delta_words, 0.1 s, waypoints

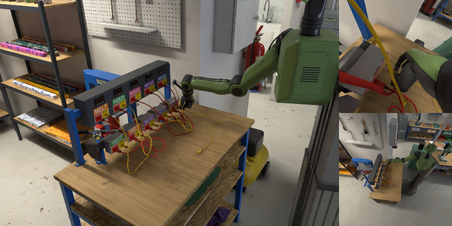R 51 789 1505, -37 92 -14, 51 33 80, 0, tips 18 35 107, 21 56 109, 7 45 63, -11 44 56. Base. Camera 855, -2 47 88, 100 3 0

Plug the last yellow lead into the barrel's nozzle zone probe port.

R left 7 up 1 away 5 tipaway 0 open 1t502512493i500489492m500500500r500499500
